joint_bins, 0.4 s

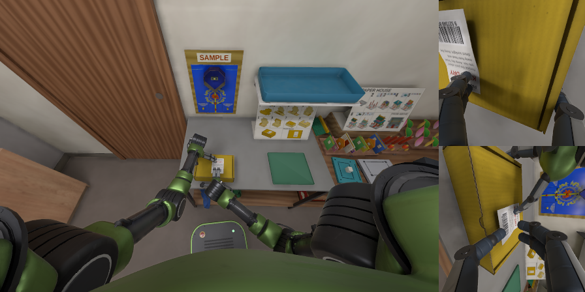R joints -46 -13 107 -15 -82 53, 434 -24 905, 85 -9 -52, 52 -5 85, 20, tips 0 -19 146, 12 18 147, -12 18 147. L joints -19 19 67 -19 -90 -79, 552 45 843, -5 -35 -93, 15 92 -36, 126, tips 0 75 146, 12 -74 147, -12 -74 146. Torso joints 733. Base. Head -6 57. Camera 99 -8 1725, 54 -5 -84, -10 -99 0

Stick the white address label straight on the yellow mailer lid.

165 127 141 155 116 38 40 128 128 128 128 128 128 128 128 128 127 127 131 125 126 128 236 128 128 128 128 128 128 128 128 128 128 128 128 128 128 128
